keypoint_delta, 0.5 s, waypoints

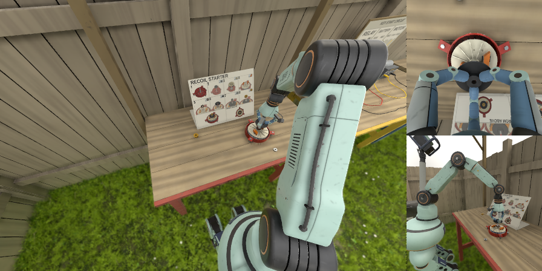R 342 595 527, 0 100 1, -98 0 17, 23, tips 0 -19 132, 16 9 132, -17 9 132. Base. Camera 1492, 0 81 59, 100 0 0

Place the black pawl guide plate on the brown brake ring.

R500529500486499503515499498t500501499i496499498m504497498
